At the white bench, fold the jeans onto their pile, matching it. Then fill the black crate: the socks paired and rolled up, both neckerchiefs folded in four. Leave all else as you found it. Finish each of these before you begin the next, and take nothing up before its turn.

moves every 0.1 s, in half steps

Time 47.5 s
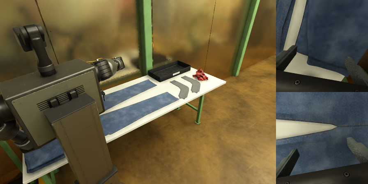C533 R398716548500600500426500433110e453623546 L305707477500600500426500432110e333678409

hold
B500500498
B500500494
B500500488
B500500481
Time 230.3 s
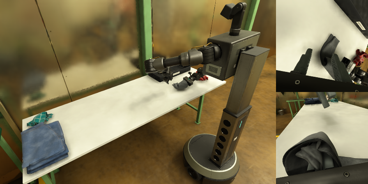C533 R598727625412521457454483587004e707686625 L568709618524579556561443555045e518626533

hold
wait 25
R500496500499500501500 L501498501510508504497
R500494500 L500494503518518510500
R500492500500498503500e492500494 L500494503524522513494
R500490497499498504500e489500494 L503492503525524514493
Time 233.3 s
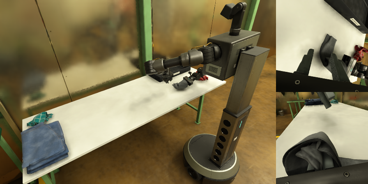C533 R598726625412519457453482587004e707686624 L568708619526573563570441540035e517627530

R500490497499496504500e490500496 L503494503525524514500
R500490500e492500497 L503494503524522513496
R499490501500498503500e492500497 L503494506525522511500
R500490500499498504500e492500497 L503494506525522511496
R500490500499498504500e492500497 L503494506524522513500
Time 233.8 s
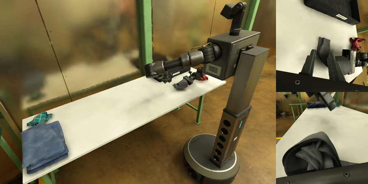C533 R598724625412516455452481586004e705686623 L569706620532562572582444512027e517631524

R500490500499498504500e492500500 L504494504524522513497
R500490500499498504500e493498501 L504494504524522513500
R500490500499498504500e494498503 L504494504524522513496
R500490500500498503500e496498504 L504494504524522513500
R499490499500498503500e497498506 L506496503525524511496
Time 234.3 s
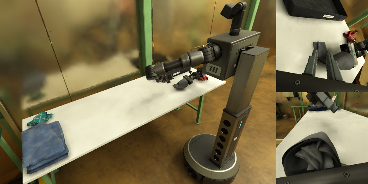C533 R598721625413513453451479585004e703686623 L570705621540550576588455484016e518633522

R500490500499498504500e497498506 L504496504525524511500
R500490500499498504500 L507494504524522513497
R500490500499496504500 L507494507524522513500
R500490500 L508494506525522514497
R500492500500498503500 L508496506525522514500
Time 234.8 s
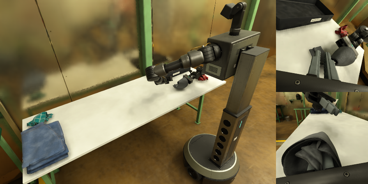C533 R598719625413510451450478584004e703685625 L572703622551539577586472458010e519636522

R500492500500498503500 L508496506524522513500
R500490500499498504500 L508496506524524513500
R500490500499498504500 L508498506524524513490
R500490500 L508498506524522513500
R500490500500498503500 L510496507524522510500
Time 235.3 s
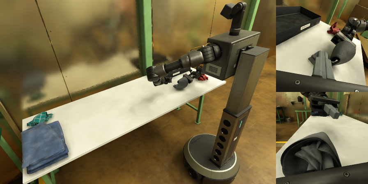C533 R598717625414507450450477583004e702685626 L574703624562529573577492437000e520638526

R500490500499496504500 L513496510521524504500
R500490500 L520496514520526497500
L531496525516526490500
L544494535516526484500
L552494544514526483500
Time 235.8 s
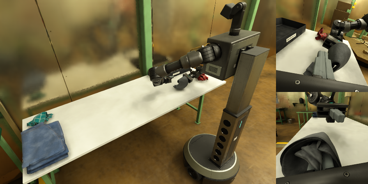C533 R598715625414505449449476583004e701684627 L581702629579513560561499421000e526644536

L555496544513526484500
L535496530508516489500
L514498511
hold
hold
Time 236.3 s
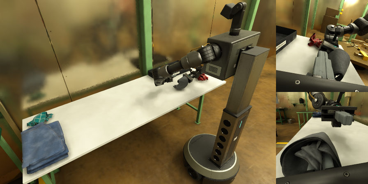C533 R598715625414505449449476583004e701684627 L587701634585505553553499415000e533651545

hold
hold
hold
L500500503
hold
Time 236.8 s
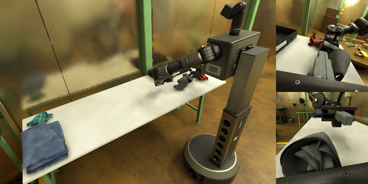C533 R598715625414505449449476583004e701684627 L587701635585505553553499415000e533651545

hold
hold
L518500513
L534500523
L545500525
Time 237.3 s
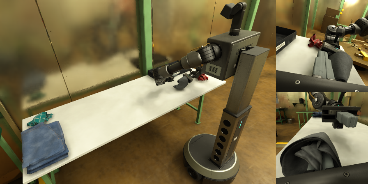C533 R598715625414505449449476583004e701684627 L592701638585505553553499415000e535652547

L544502521
L545502514
L542504508
L544506501
L545508494
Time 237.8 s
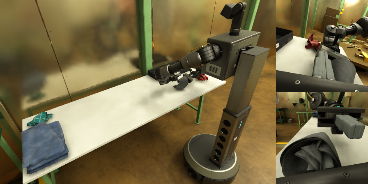C533 R598715625414505449449476583004e701684627 L603702640585505553553499415000e538654551

L540510480
L530512470
L520512466
L518508470
L516506473500502500500
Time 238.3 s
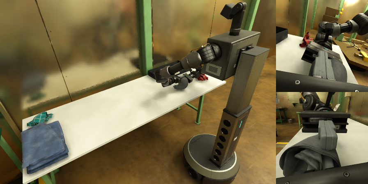C533 R598715625414505449449476583004e701684627 L609705634584505553553499415000e538655548

L516508476
L514508477
L516506476
R500498500500500500500 L516506476
L517508475
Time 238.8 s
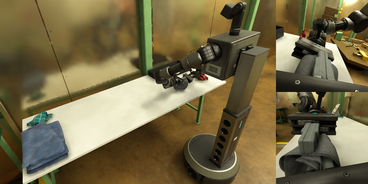C533 R598715625414505449449476583004e702684627 L613706627585505553553500415000e537656546

L517510472e497502492
L518512470e497504492
L517520472e504510490
L514528477
L507532490
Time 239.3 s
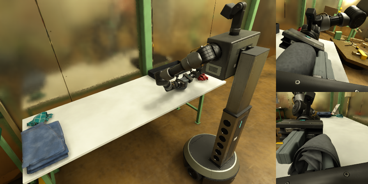C533 R598715625414505449449476583004e702684627 L617711621585505553553499415000e538658543

L500536500
L497538506
L496536507
L496534507
L494534508
